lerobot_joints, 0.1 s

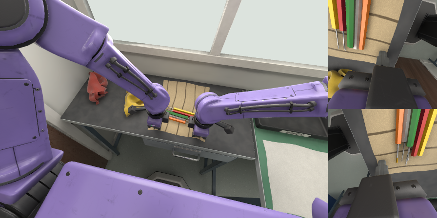R joints 119 28 55 126 -60 -70 17, 355 -74 814, 0 0 -100, 100 -1 0, 0. L joints 149 -1 29 128 -22 -32 -29, 357 93 814, 0 0 -100, -100 0 0, 0. Torso joints 657. Base. Head 12 58. Camera 117 14 1358, 52 11 -85, 21 -98 0
{"right_j1.pos": 119.2, "right_j2.pos": 28.4, "right_j3.pos": 54.7, "right_j4.pos": 126.2, "right_j5.pos": -60.0, "right_j6.pos": -69.9, "right_j7.pos": 17.0, "right_grip.pos": 0, "left_j1.pos": 149.1, "left_j2.pos": -1.1, "left_j3.pos": 29.1, "left_j4.pos": 127.9, "left_j5.pos": -22.3, "left_j6.pos": -32.0, "left_j7.pos": -28.6, "left_grip.pos": 0, "t1.pos": 656.8, "forward.pos": 0.0, "left.pos": 0.0, "turn_left.pos": 0.0, "pan.pos": 12.1, "tilt.pos": 58.1}

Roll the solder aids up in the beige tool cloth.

{"right_j1.pos": 119.8, "right_j2.pos": 29.2, "right_j3.pos": 54.8, "right_j4.pos": 126.4, "right_j5.pos": -59.3, "right_j6.pos": -70.4, "right_j7.pos": 16.4, "right_grip.pos": 18, "left_j1.pos": 149.5, "left_j2.pos": -0.1, "left_j3.pos": 28.9, "left_j4.pos": 127.8, "left_j5.pos": -22.3, "left_j6.pos": -33.0, "left_j7.pos": -29.2, "left_grip.pos": 18, "t1.pos": 656.7, "forward.pos": 0.0, "left.pos": 0.0, "turn_left.pos": 0.0, "pan.pos": 12.0, "tilt.pos": 58.0}
